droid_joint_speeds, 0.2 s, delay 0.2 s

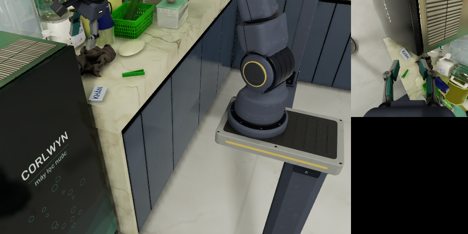R joints 24 19 23 103 -14 34 -73, 601 -48 1091, 43 -4 -90, 89 -18 43, 50. Camera 66 569 1440, 31 -71 -63, -92 -39 -1

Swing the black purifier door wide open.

[-0.03, 0.08, 0.04, -0.03, -0.09, -0.13, -0.15, 0.48]
